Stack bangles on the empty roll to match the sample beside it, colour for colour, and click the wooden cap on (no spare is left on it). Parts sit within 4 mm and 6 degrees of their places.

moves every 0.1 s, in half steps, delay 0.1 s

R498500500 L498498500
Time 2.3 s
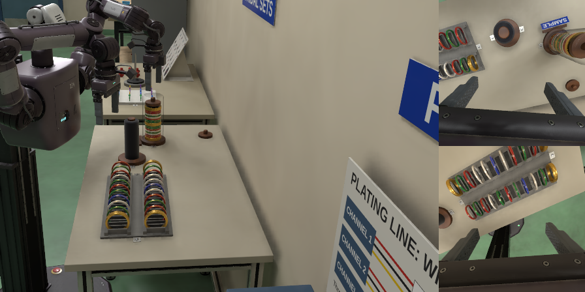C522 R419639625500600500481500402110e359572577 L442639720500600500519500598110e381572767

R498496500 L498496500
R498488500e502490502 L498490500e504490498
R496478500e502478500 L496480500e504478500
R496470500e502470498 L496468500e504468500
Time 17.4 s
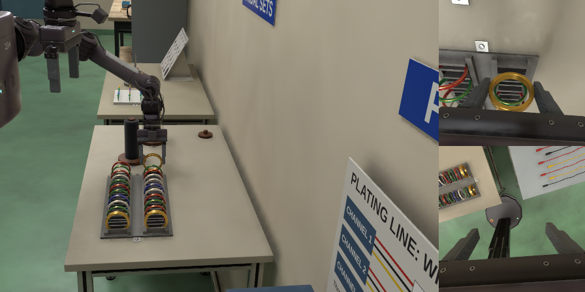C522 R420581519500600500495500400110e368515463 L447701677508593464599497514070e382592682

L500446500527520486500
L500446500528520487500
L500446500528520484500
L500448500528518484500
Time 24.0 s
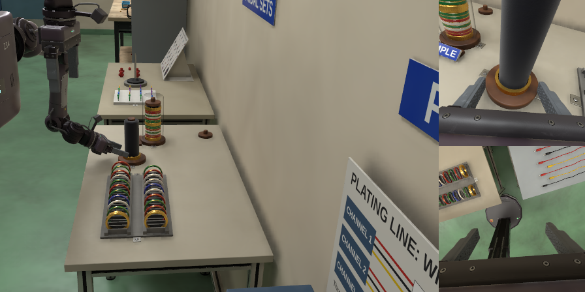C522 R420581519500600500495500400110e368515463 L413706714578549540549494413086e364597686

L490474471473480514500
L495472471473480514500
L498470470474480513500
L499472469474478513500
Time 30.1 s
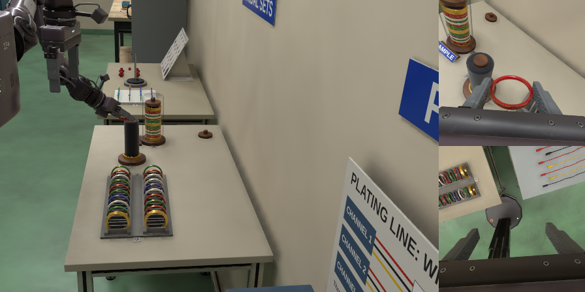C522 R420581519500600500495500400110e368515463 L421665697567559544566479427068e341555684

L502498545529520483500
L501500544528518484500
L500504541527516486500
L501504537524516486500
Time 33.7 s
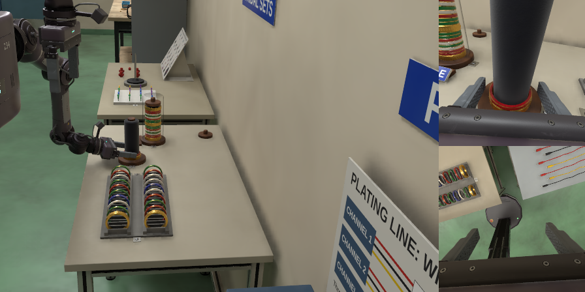C522 R421581519500600500495500400110e368515463 L420706716588527540541500409086e364615678

L458476479477486512500
L473476473472484516500
L484474466470484515500
L493476461470482515500
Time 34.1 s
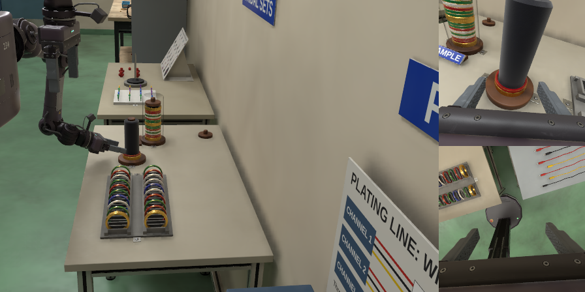C522 R420581519500600500495500400110e368515463 L411701711581540543550491414086e362600685

L500478459470482515500
L504476457470484515500
L505478458470484515500
L507480459469484516500
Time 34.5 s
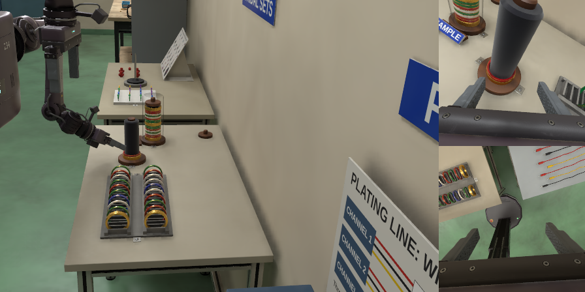C522 R420581519500600500495500400110e368515463 L411696703569559542563479425086e358582689

L508482458469484516500
L509484456472484516500
L509484456472482516500
L508486455471482517500
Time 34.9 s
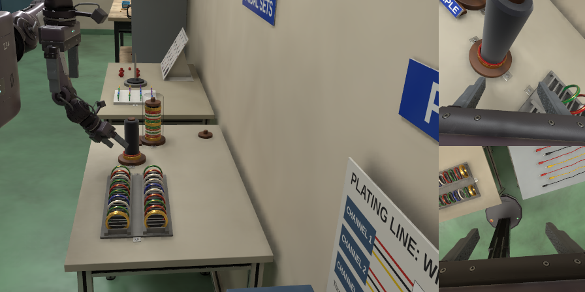C522 R420581519500600500495500400110e368515463 L413693694557575535575472440086e353569688

L506488454471484517500e475486496
L506492454469484516500e481498498
L508492455470482515500e494500501
L505494455472482516500e506508502
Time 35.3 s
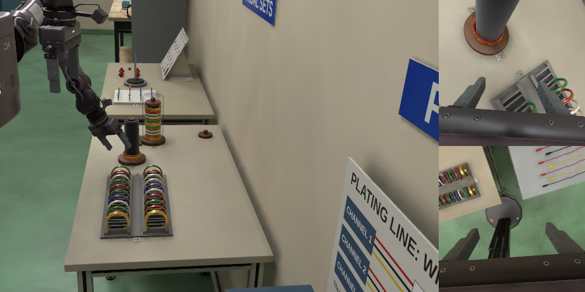C522 R420581519500600500495500400110e368515463 L415690684543587523585469458086e348565688

L508496452471484517500e510516503
L508498452471484517500
L508498452471482517500
L509500451472482516500
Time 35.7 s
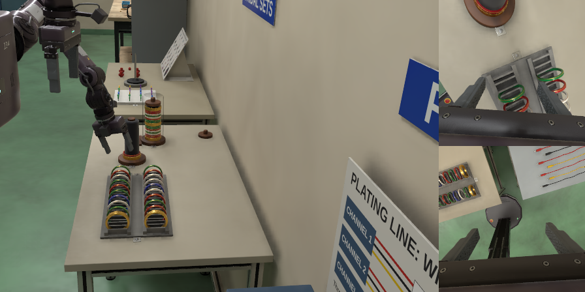C522 R420581519500600500495500400110e368515463 L417689674529595507593473476086e350567688

L509504451470484515500
L506510454470484515500
L505516455472482516500
L507526459472484516500
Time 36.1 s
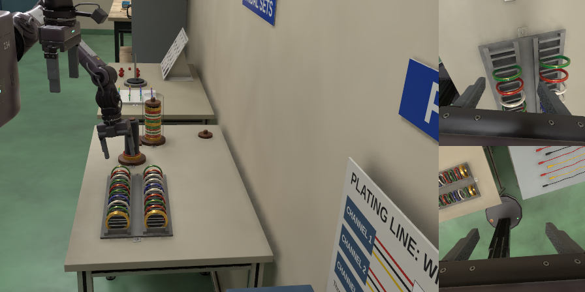C522 R420581519500600500495500400110e368515463 L420691664518598489598481494086e354572689

L506532467472484516500
L502536476473484514500
L498536483476486511500
L498536490482490509500
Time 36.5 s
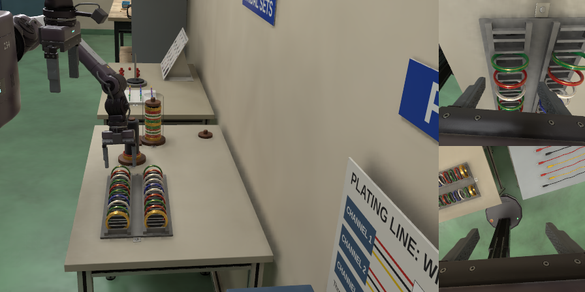C522 R421581519500600500495500400110e368515463 L421698657509595470599494510086e362579689

L496536492487492507500
L498536493
L499534494
L498520496500500500500
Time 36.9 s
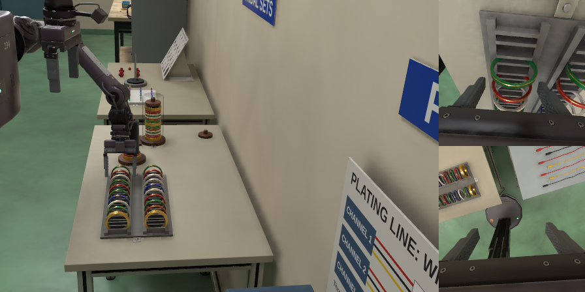C522 R420581519500600500495500400110e368515463 L421706655506591460599500516086e366586688

hold
hold
hold
L498498499500500500476
hold
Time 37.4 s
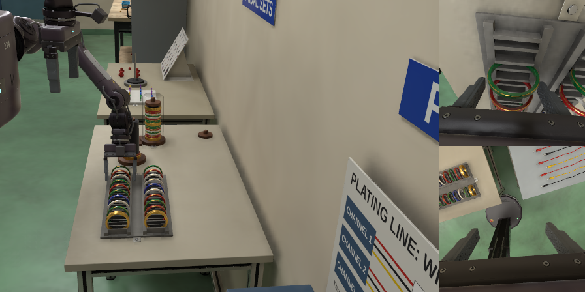C522 R420581519500600500495500400110e368515463 L421709655506591460599501516086e368587687

hold
hold
hold
hold
L497484497501500498492
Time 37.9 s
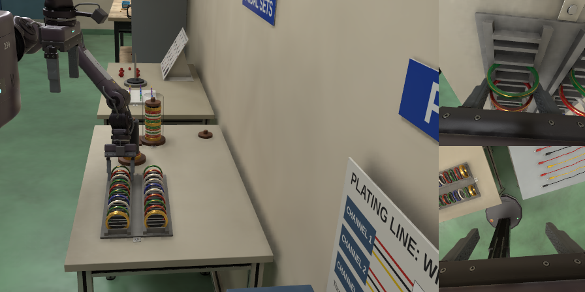C522 R420581519500600500495500400110e368515463 L421709655506591460599501516068e368587687

L497458497
L498442499508504496500
L500442500518512491500
L500444500523518488500
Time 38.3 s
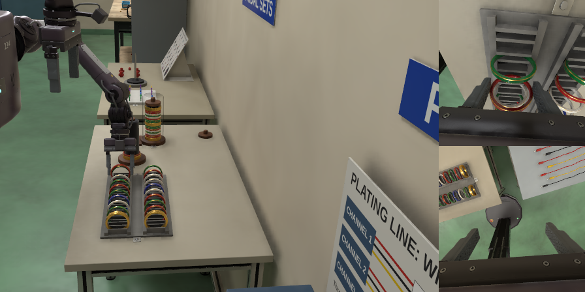C522 R420581519500600500495500400110e368515463 L421702655507592462599499515068e364583688

L500442500527520486500
L500440500528520484500
L500440500528518484500
L499440504527518486500
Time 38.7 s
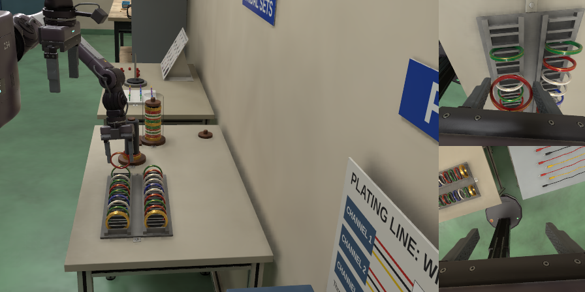C522 R420581519500600500495500400110e368515463 L422689655513597480599486499068e357575689

L500442513528520487500
L500446523530520485500e470480496
L499454533528520484500e463480496
L500462541528520484500e467478494
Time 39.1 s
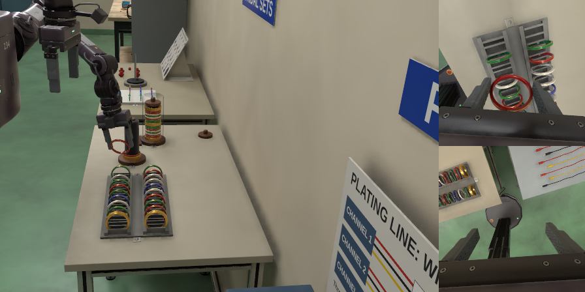C522 R420581519500600500495500400110e368515463 L422677658522597499596478481068e350568688

L500468548528520484500
L499476553527518486500
L500480554528518484500
L500484554528520484500
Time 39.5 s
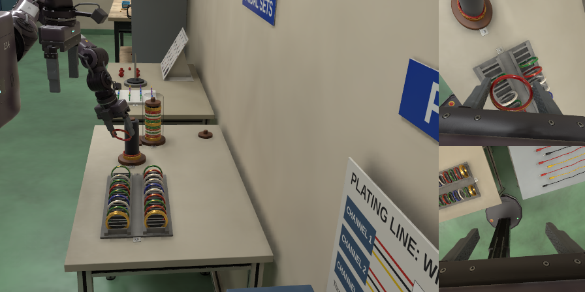C522 R420581519500600500495500400110e368515463 L422670669534593514588473462068e342562686

L499488553528520484500
L497488554528520484500
L499486556528520484500
L499488556528520484500
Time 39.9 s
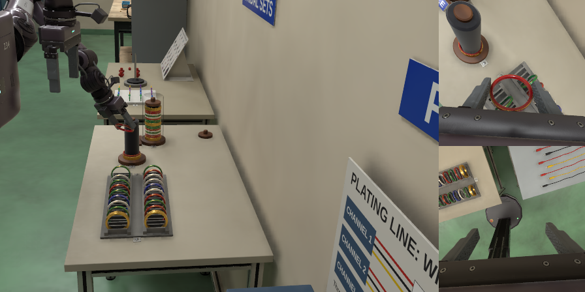C522 R420581519500600500495500400110e368515463 L423667681548583527578474443068e337556684

L497490554529518483500
L497490554529518483500
L500492554528520484500
L500496554528520484500
